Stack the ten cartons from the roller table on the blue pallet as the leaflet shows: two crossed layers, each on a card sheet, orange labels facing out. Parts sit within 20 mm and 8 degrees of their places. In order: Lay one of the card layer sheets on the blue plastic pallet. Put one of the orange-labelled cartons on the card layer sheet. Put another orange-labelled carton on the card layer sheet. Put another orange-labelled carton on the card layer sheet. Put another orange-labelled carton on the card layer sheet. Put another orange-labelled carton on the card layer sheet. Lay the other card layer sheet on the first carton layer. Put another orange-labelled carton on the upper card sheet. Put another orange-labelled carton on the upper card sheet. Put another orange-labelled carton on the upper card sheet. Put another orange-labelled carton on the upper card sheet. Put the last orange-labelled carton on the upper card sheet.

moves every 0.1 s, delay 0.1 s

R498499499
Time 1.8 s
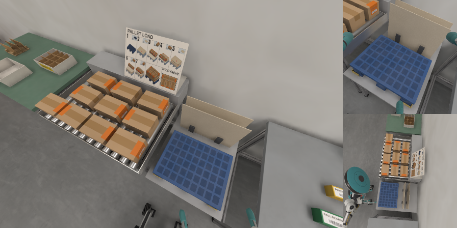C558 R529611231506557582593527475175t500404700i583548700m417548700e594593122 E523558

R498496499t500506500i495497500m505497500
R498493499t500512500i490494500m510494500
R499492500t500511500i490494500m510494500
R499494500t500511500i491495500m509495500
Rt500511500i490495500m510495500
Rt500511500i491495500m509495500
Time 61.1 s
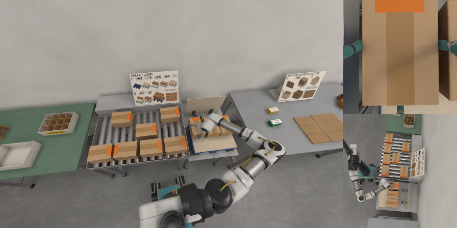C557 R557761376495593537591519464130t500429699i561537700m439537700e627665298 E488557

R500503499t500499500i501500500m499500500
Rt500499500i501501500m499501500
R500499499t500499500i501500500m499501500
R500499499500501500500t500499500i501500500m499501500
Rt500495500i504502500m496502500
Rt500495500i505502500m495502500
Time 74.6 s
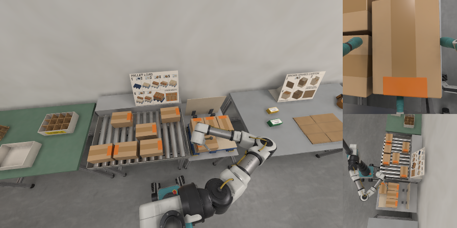C557 R566758346534591525463538415147t500420699i570541699m432540700e623669304 E488557

hold
hold
R499487499t500495500i502498501m494503499
R498474499500499500500i503499501
R493460499500498501500t500496500i503499502
R486456499500495502500i502501501
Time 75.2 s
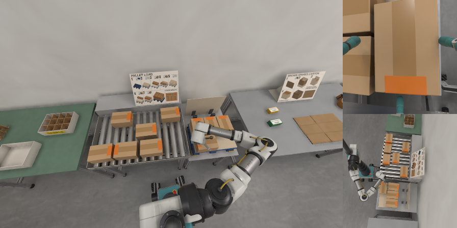C557 R565752346534591525464538415155t500415699i572540700m427543699e624667304 E488557

R473462499500491504500i501502499e498487505
R461473500500486506500i500502499
R447481499500482508500
R439485498499479510500
R434487495499477511500
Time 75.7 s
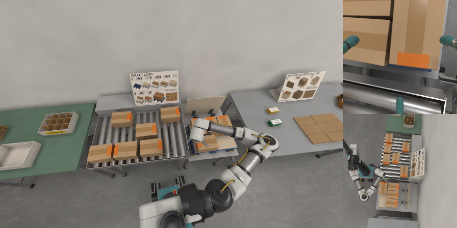C557 R549739347521593530477535409157t500415699i573542700m426543699e620663310 E488557

R433487493498476512500
R432488490497476512500e484501518
R433487489496476512500e482500518
R433488488496476512500e481501518
R433487487495475511500
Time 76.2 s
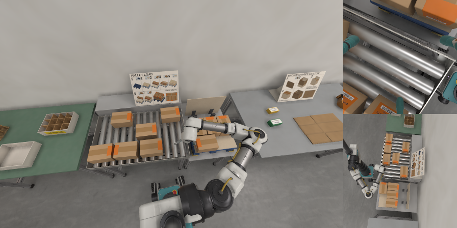C557 R518734343493596529506529404157t500415699i573542700m426543699e610664320 E488557

R433488487494476511500
R433488486493476511500
R433488486493476510500
R435488485493476510500
R441489486493478508500e466508519
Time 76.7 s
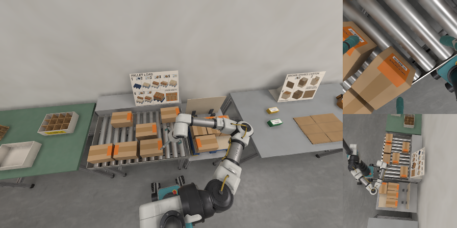C557 R487729336471595512537523410157t500415699i573542700m426543699e594668331 E488557

R449491488493482507500
R461493491495486505500
R473495493496491504500
R485497495498495503500
hold
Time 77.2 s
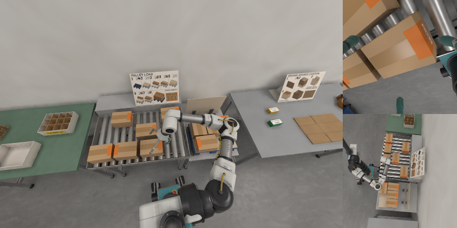C557 R469726331462592496555519419157t500415699i573542700m426543699e583671336 E488557

hold
hold
R496509500
R493521500501499500500
R493534500
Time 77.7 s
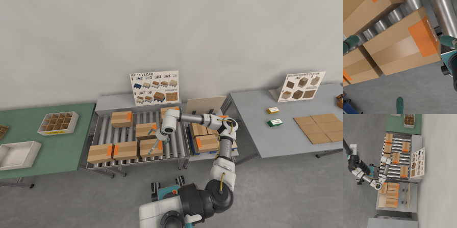C557 R467727331461592495556520419157t500415699i573542700m426543699e582672336 E488557

R495540499
R498540499500500500500
R499538499t500503500i498499500m503498500
R499530499t500505500i496498500m505497500
R499523499t500505500m505497500
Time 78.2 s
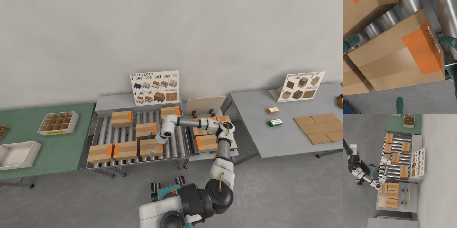C557 R466744331461592495557520420153t500417699i572541700m428542699e582681334 E488557

R499513499t500501500i499500500m502499500
Rt500508501i491495501m510494502
Rt500502500i499499500m501499500
Rt500505501i495497501m507496501
Rt500518501i479488501m523486501
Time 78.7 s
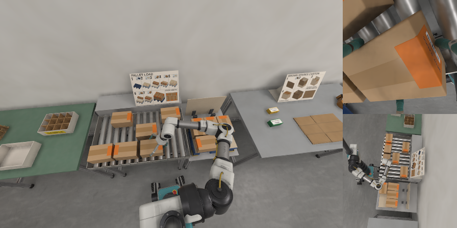C557 R466749331461592495557520420139t500423700i566538700m435538700e582683334 E488557

Rt500533501i460477500m541476499
Rt500538499i455474497m547472496
R499498498m546471496
R499489498t500535500m545470496
R499479498i456474497e503488502
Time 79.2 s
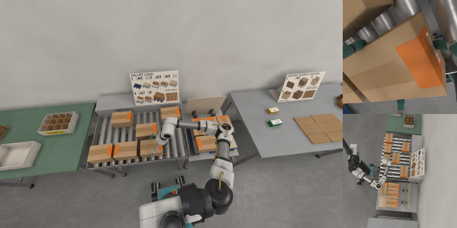C557 R466749331462592495557519420129t500429700i561536701m440538700e582682334 E488557

R499471498t500533500m544468496
R500470498
R500479499
hold
hold
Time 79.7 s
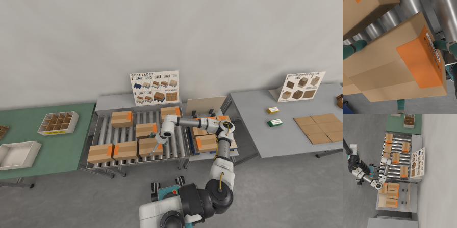C557 R466739331461592495557520420129t500429700i561536701m440537700e582677335 E488557

hold
hold
R512497499
R527496501
R547495503
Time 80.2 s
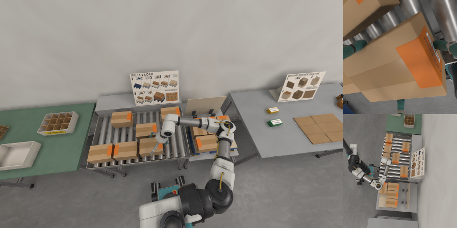C557 R470739331462592495557520420129t500429700i560536701m440537700e586677333 E488557

R560494504m544467496
R569494505
R573494506
R574494506e562482447
R573494506e557479444
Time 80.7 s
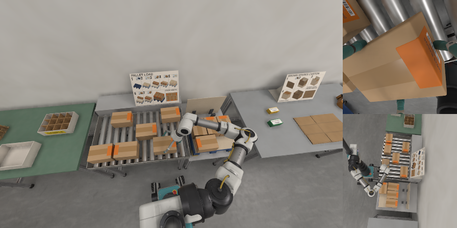C557 R496738334461592495557520420129t500429700i560536701m439537700e607674320 E488557

R573494506
R573494505500501500500
R574494505
R574495506
R574496506
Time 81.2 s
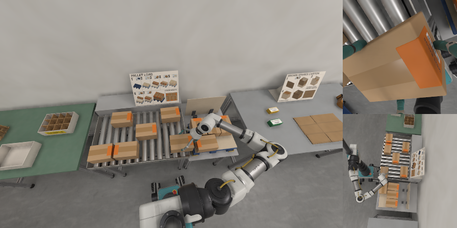C557 R531736338461592496556520420129t500429700i560536701m439537700e632663290 E488557

R574496506
R574497506
R574497506
R574498506
R574497506t500534500i457475497m543467495e507489469
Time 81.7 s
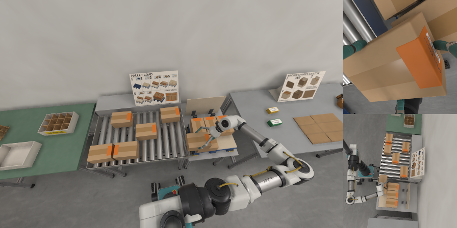C557 R564736342461592496556520420129t500429700i560536701m439537700e639654270 E488557

R574497506
R573497506
R573498505
R574498505500501499500
R574497506
